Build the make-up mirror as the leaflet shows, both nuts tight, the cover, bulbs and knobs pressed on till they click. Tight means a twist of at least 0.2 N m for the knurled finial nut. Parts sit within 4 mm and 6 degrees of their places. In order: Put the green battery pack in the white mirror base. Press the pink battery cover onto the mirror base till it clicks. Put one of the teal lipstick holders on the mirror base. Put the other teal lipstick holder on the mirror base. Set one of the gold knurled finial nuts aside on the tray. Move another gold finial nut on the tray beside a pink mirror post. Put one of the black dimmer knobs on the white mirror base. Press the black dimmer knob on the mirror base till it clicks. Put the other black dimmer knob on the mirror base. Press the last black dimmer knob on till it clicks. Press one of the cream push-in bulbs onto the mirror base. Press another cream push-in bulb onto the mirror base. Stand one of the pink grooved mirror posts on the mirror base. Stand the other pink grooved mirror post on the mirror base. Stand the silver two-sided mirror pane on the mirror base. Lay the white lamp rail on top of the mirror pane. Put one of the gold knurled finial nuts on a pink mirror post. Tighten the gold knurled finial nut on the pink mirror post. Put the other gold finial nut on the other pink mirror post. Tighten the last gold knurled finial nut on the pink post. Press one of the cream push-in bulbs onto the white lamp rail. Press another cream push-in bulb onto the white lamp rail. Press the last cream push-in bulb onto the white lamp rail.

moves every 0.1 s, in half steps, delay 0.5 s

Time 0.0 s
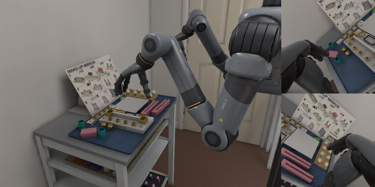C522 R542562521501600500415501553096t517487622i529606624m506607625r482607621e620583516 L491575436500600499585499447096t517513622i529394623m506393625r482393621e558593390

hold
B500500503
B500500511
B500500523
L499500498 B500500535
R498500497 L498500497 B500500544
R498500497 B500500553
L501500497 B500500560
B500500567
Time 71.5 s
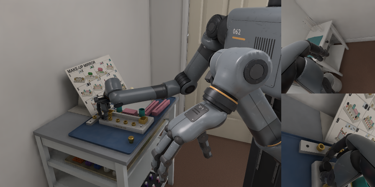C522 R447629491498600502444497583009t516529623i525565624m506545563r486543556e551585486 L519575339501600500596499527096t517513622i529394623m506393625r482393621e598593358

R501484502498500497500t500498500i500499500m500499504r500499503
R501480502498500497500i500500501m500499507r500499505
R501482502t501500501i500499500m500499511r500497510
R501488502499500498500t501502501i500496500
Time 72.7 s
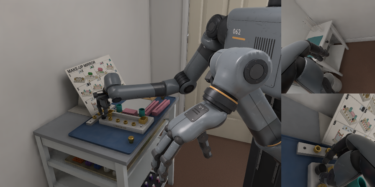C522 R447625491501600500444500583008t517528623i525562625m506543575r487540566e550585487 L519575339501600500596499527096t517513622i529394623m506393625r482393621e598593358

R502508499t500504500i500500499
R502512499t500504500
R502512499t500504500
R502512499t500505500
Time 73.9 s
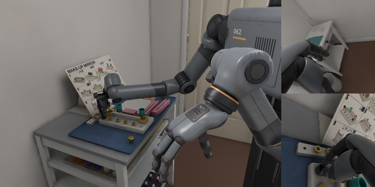C522 R447625491500600501444500583000t517539624i524557625m506544575r487540566e550585487 L519575339501600500596499527096t517513622i529394623m506393625r482393621e598593358

R503536498
hold
R503526501
R503514501
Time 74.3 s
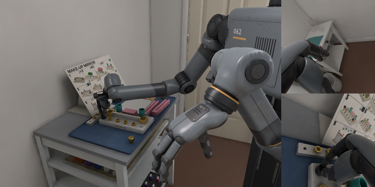C522 R447625491499600501444499583000t516538623i524557625m506544572r487541564e550585487 L520575339501600500596499527096t517513622i529394623m506393625r482393621e598593358

Rt501508498i499491497m500500499r500500499
R502512499
Rt502510497i499490496m500500499r500500499
Rt502511496i499489495m500500499r500500499
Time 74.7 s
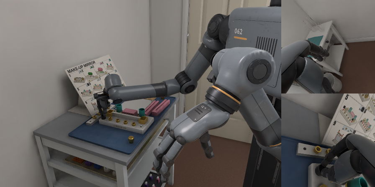C522 R447625491499600501444498583000t516538623i524557625m506544572r487541564e550585486 L520575339500600500596500527096t517513622i529394623m506393625r482393621e598593358

R502512499
R502500499t502513496i499487495m500500499r500500499
R504484500
R508458505500494500500t501506498i499493497m500500501r500500501e504496519
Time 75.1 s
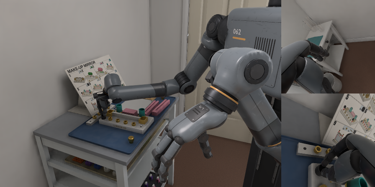C522 R447625491500600501444499583000t516538623i524557625m506544572r487541564e550585486 L519575339501600500596499527096t517513622i529394623m506393625r482393621e598593358

R512442512500484500500t501488501i501510501m500500503r500500503
R523452523500466500500t501479502i502519502m500500504r500499504
R536476537500452500500t500480502i501518502
R539492542498446501500m500500502
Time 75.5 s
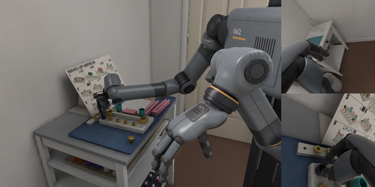C522 R447625491501600500444500583000t516541623i524555624m506544570r487541563e550585486 L519575339501600500596499527096t517513622i529394623m506393625r482393621e598593358

R541498541498444501500t500495500
R541498541499444503500
R539498542499444503500
R539500542500444500500
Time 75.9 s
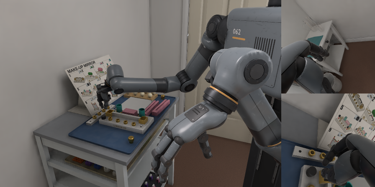C522 R450615494500600500433500574003t517533623i525561624m506543573r487540565e554585493 L519575339501600500596499528096t517513622i529394623m506393625r482393621e598593358

R542500543500444500500
R540500544498444501500
R540500544498444501500
R540500544498444501500
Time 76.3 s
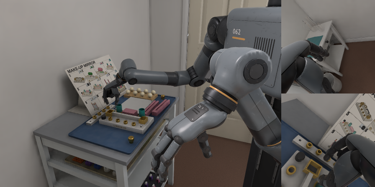C522 R459615503500600500408500540020t517521624i526572625m506543575r487540566e569583506 L519575340501600500596499527096t517513622i529394623m506393625r482393621e598593358

R539500542498444501500
R539500542500444500500
R540502544500444500500
R539510542497446499500
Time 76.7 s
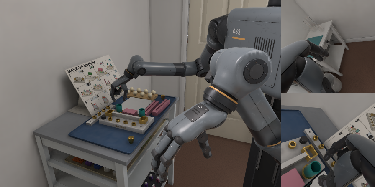C522 R468615513499600500400499497020t517521624i526572625m506543575r487540566e581574519 L519575340501600500596499527096t517513622i529394623m506393625r482393621e598593358

R535524540497448499500
R526544529499462498500
R516558519499478498500
R508552509500488500500
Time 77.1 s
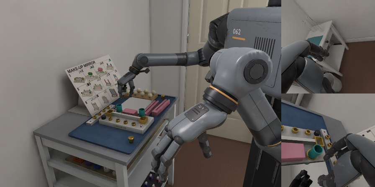C522 R476615522499600499411498455020t517521624i526572625m506543575r487540566e586563528 L519575340501600500596499527096t517513622i529394623m506393625r482393621e598593358

R504534502
R502516499
hold
R500500500
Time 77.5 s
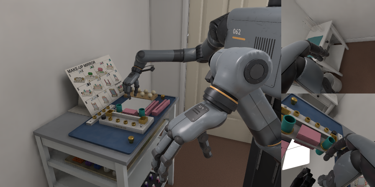C522 R484622530499600497434497425020t517521624i526572625m506543575r487540566e582561530 L519575340501600500596499527096t517513622i529394623m506393625r482393621e598593358

hold
R500502500
R500508500
R500514500
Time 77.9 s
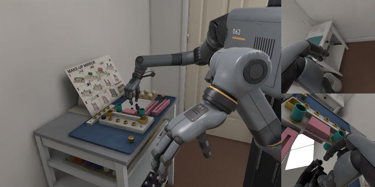C522 R485628531499600497437497422020t517521624i526572625m506543575r487540566e581563529 L519575340501600500596499527096t517513622i529394623m506393625r482393621e598593358

R500518500
R500520500
R496520509t499500500
R489520521
R481520527
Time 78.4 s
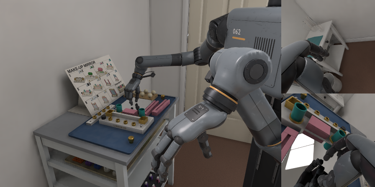C522 R485629531499600497437497423020t517521624i526572625m506543575r487540566e581563528 L519575340501600500596499527096t517513622i529394623m506393625r482393621e598593358

R476520530t495497500
R474518531
R474518531t493495501
R477518528t493494501
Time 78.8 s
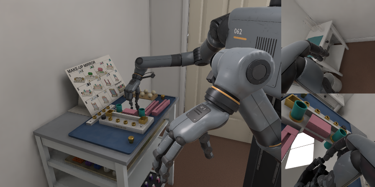C522 R485629531499600498437498423020t519521624i526572625m506543575r487540566e579563528 L520575339501600500596500527096t517513622i529394623m506393625r482393621e598593358

R482518520t493493501
R489516513t493492501
R496512509t493492501
hold
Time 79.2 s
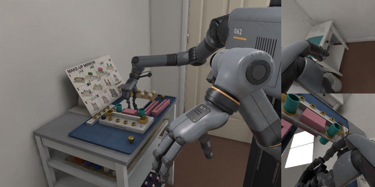C522 R480630536499600498436498423017t520524623i526572625m506543575r487540566e572563528 L520575339501600500596500527096t517513622i529394623m506393625r482393621e598593358

Rt495493501
Rt496493501
Rt498494501
hold
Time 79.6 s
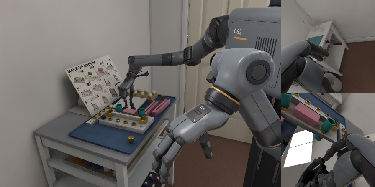C522 R476630540499600498437498423018t518523623i526572625m506543575r487540566e566562527 L520575339501600500596500527096t517513622i529394623m506393625r482393621e598593358

Rt501496500
R508514498
R514512489t502497500
R527506475497498499500t504497500
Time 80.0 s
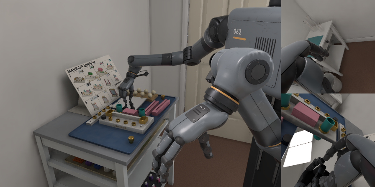C522 R476629540499600498437498423022t513519624i526572625m506543575r487540566e566562527 L519575339501600500596499527096t517513622i529394623m506393625r482393621e598593358

R541502459497496499500t506499501
R549496445499496498500t505501500
R556490434499496498500t504502500
R553488436t501503500
R546490445499496498500t500503500
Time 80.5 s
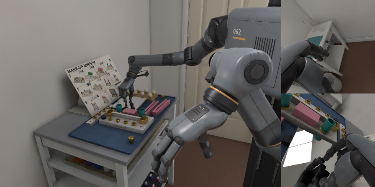C522 R477629539499600498437498422024t512517623i526572625m506543575r487540566e571562528 L519575339501600500596499527096t517513622i529394623m506393625r482393621e598593358

R532500460t499503500
R517514478
R507516491
hold
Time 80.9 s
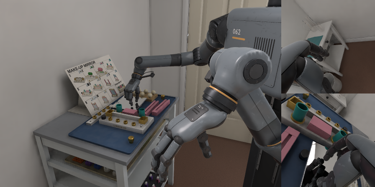C522 R486628528500600498439498421024t517517624i526572625m506543575r487540566e582563528 L519575340501600500596499527096t517513622i529394623m506393625r482393621e598593358

hold
hold
R499508498501498502500
R498518497
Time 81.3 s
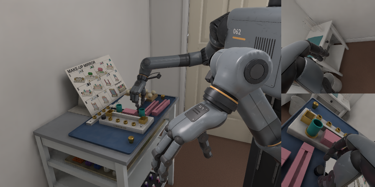C522 R494628519500600498440499420021t517520624i526572625m506543575r487540566e591563528 L519575339501600500596499527096t517513622i529394623m506393625r482393621e598593358

R493518500
R489512504
R487506505
R490502506
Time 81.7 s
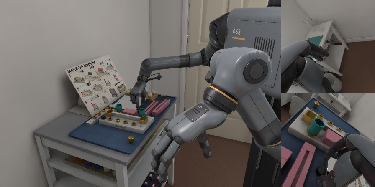C522 R494629519501600498440499420021t517520624i526572625m506543575r487540566e591564528 L519575340501600500596499527096t517513622i529394623m506393625r482393621e598593358

R493500504
R498500501
R505500497
R511500496i500500499e512492505
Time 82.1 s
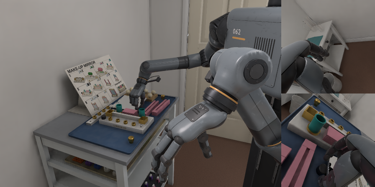C522 R493633519500600498441498419021t517520624i526572625m506543575r487540566e589565527 L519575340501600500596499527096t517513622i529394623m506393625r482393621e598593358

hold
hold
hold
Ri500500501
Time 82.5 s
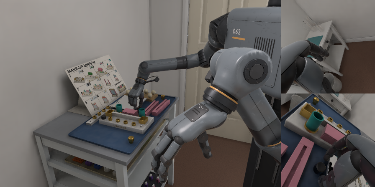C522 R491633520500600498441498419021t517520624i526572625m506543575r487540566e587565527 L519575339501600500596499527096t517513622i529394623m506393625r482393621e598593358

hold
R502508499502498499500
R502516499t500503500i500497500
R500518500503496501500t500509500i499492500
R500516500503496501500t500512500i499488500
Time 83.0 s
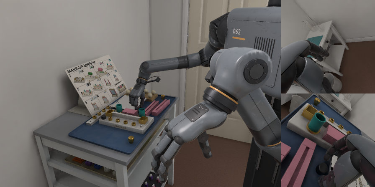C522 R492633519500600498441498419021t517521624i526572624m506543575r487540566e588564527 L519575340501600500596499527096t517513622i529394623m506393625r482393621e598593358

R502510499502498499500t500510498i499489497m500500499r500500499
Rt502527491i498474489m500500497r500500498
Rt505537483i497463480r500500497
Rt506539481i497463479m500500497r500500497
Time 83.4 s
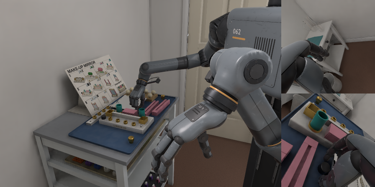C522 R493635519500600499442499418018t517522624i526571625m506543575r487540566e588564527 L519575340501600500596499527096t517513622i529394623m506393625r482393621e598593358

Rt507539481m500500497r500500497
Rt511538481m500500497r500500497
R499502503t514537482m500500497r500500497
R501492502t515535484i497466481m500500497r500500497
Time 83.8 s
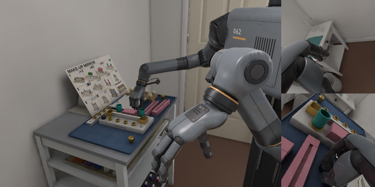C522 R493636519501600500443501418006t516530623i525562624m506544573r487540565e587565527 L519575339501600500596499527096t517513622i529394623m506393625r482393621e598593358

R503478501t515533485i497468483m500500497r500501497
R504458500t515531487i498470484m500500497
R502438496t514529488i498471486m500500497
R502424480500506500500t512527489i498473487m500501498r500501499
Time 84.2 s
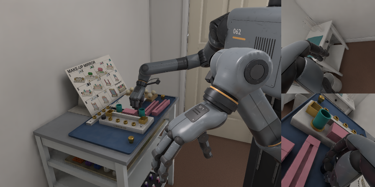C522 R493636519501600500444500417002t509533622i525560624m506544569r487540561e587565527 L519575339501600500596499527096t517513622i529394623m506393625r482393621e598593358

R503422461500516500500t510526490i498474488m500501498
R504446435500528500500t508525490i498474488r500501499
R505470411500536500500t506524491i498475489r500501499
R506484396500540500500
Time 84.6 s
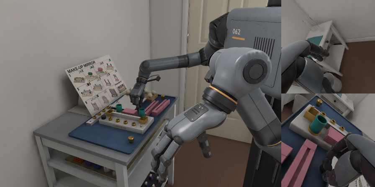C522 R493628519500600500443501418004t514532623i525561625m506544565r487541558e590562529 L519575340501600500596499527096t517513622i529394623m506393625r482393621e598593358

R505490395500542500500t506526490i498474488
R504492397498542501500t506527489i498473487
R504492397498542501500t506528489i498472487e508562447
R505506402498542501500t507529488i498471486
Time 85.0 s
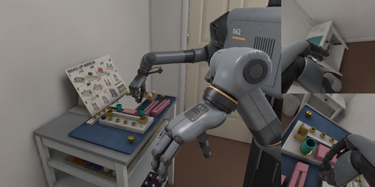C522 R494616508501600501431501428006t517531623i525562625m506545563r487542557e595559530 L519575340501600500596499527096t517513622i529394623m506393625r482393621e598593358

R504522412501538502500t507530488i498470485
R502538436501526502500
R500550465500514500500
R501546486
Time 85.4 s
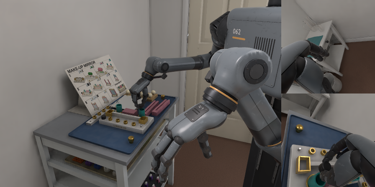C522 R495613482501600501410501456006t517531623i525562625m506545563r486543556e601569521 L519575340501600500596499527096t517513622i529394623m506393625r482393621e598593358

R501532497
R500516500t507529488i498471486
hold
hold
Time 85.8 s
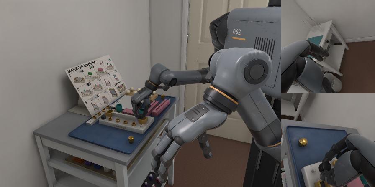C522 R496619468500600501403501475006t516531623i525562625m506545563r486543556e601579510 L519575339501600500596499527096t517513622i529394623m506393625r482393621e598593358

hold
R501500502
hold
hold
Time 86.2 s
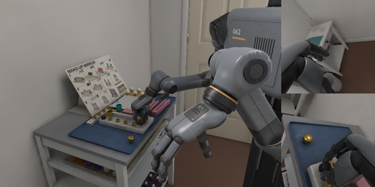C522 R496625467501600501403501476006t516531623i525562625m506545563r486543556e601581507 L519575340501600500596499527096t517513622i529394623m506393625r482393621e598593358

R501500502
hold
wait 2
R498504501499502503500
R497510499
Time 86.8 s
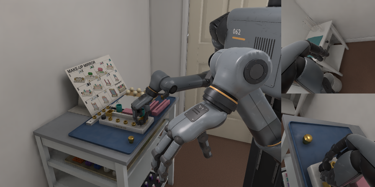C522 R496625467501600501403501476006t516531623i525562625m506545563r486543556e601581507 L519575340501600500596499527096t517513622i529394623m506393625r482393621e598593358

R499512498499500503500
R500510500
R500506500
hold
hold
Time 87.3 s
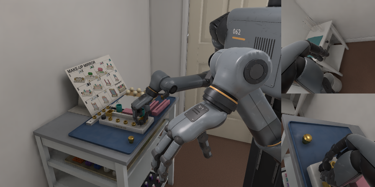C522 R496625467500600500403500477006t516531623i525562625m506545563r486543556e602581507 L519575340501600500596499527096t517513622i529394623m506393625r482393621e598593358

hold
hold
hold
hold
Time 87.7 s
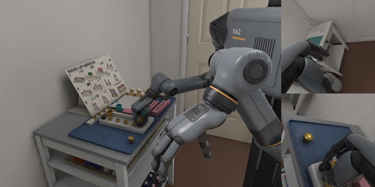C522 R495628467499600500403499477006t516531623i525562625m506545563r486543556e603581506 L519575339501600500596499527096t517513622i529394623m506393625r482393621e598593358

hold
R500506500
R500510500t505522492i498478490
R500508500t502508498i499492497
Rt500499500i500501500
Rt500499500i500501500
Rt500498500i500501500
Rt500498500i500502500
Rt500496500i500503500
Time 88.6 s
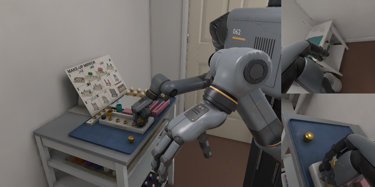C522 R495629467499600500403499477006t516531623i525562625m506545563r486543556e603581506 L519575339501600500596499527096t517513622i529394623m506393625r482393621e598593358

Ri500503500
Rt501498500m500499504r500499503
Rm500499507r500499505
Rm500498507r500500506
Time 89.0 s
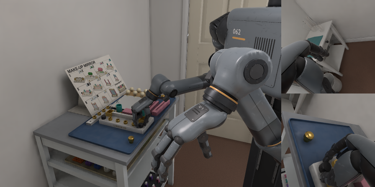C522 R495629467499600500403499477010t516528623i525565625m506545563r486543556e603581506 L519575339501600500596499527096t517513622i529394623m506393625r482393621e598593358

Rm500500506r500499506
R500498500m500501505r500499505
R500492500
R500484500501500497500
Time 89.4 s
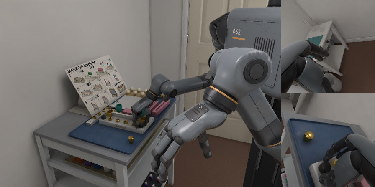C522 R495629467499600500403499477014t517525623i525568625m506544567r487542559e603581506 L519575339501600500596499527096t517513622i529394623m506393625r482393621e598593358

R500482500m500500501r500500501
R498482501t500502501i500497500
R500488500t500504501i499495500
R500494500t500504500i499495500
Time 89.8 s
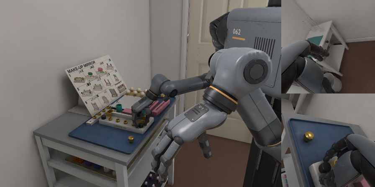C522 R495628467498600500403499477014t517525623i525568625m506544574r487541566e603581506 L519575339501600500596499527096t517513622i529394623m506393625r482393621e598593358

Rt500506500i499494500
Rt500506500i499494500
Ri499494500
Rt500505500i499494500
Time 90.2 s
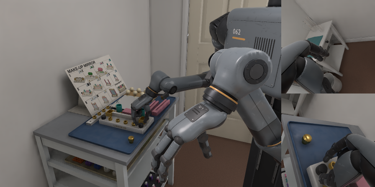C522 R495625467500600500403500477013t517526624i525566625m506544575r487541566e602581507 L519575339501600500596499527096t517513622i529394623m506393625r482393621e598593358

R500502500t500506500i499494500
Ri499493499
R500504500t500506499i500496499
R501508502499500498500t500507497i499490496
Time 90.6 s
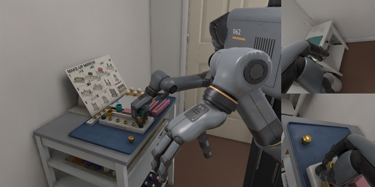C522 R495625467500600500403500477002t517532624i525559625m506544575r487541566e601581507 L519575339501600500596499527096t517513622i529394623m506393625r482393621e598593358

R501510502t501507497m500500499r500500499
R501514502m500500498r500500498
Ri499491497
Rm500500498
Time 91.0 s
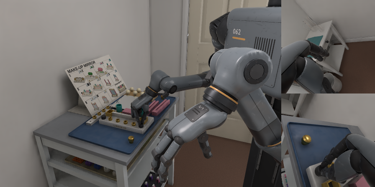C522 R495625467500600500403500477000t517538624i524554626m506544575r487541566e601581507 L519575339501600500596499527096t517513622i529394623m506393625r482393621e598593358

hold
hold
R503518501
R503524501
R504530502
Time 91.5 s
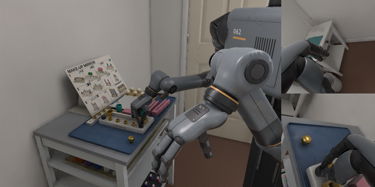C522 R495625467499600500403499477000t516537624i524553625m506544573r487541565e601581507 L519575339501600500596499527096t517513622i529394623m506393625r482393621e598593358

R504534502
R504536502
hold
R504526502
R504516502
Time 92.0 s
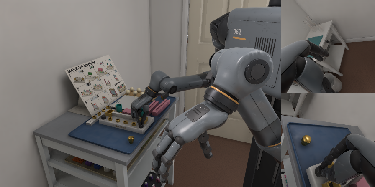C522 R495625467499600500403499477000t516537623i524553625m506544572r487541565e601581507 L519575339501600500596499527096t517513622i529394623m506393625r482393621e598593358

R504514502
hold
hold
R504508502
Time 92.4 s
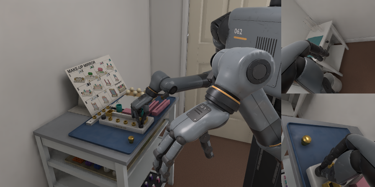C522 R495625467498600500403498477000t516537623i524553626m506544572r487541565e601581506 L520575339500600500596500527096t517513622i529394623m506393625r482393621e598593358

R504504502
R503500501r500500499
R503496501
R503496501
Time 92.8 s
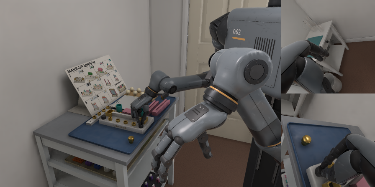C522 R495625467499600500403499477000t516537623i524553626m506544572r487541565e601581507 L519575339501600500596499527096t517513622i529394623m506393625r482393621e598593358

Rt501505499i499493497
Rt501506498m500500499
Rt501508498i499492497r500500499
Ri499492497m500500499
